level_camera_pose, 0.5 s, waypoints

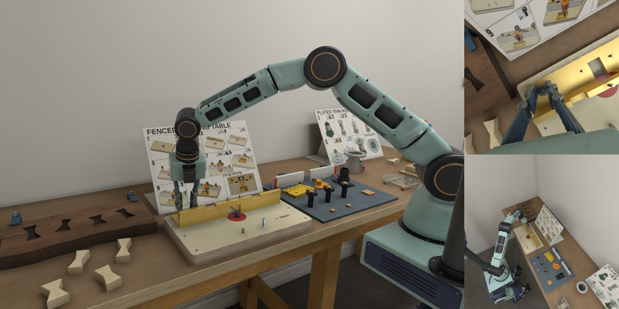R -130 417 855, -7 96 25, 96 0 28, 23. Base. Camera 474, 1 28 96, 100 -2 0
R467604464493596525596500528023 B500500500

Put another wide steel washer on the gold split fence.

R467604464492596526596500528032
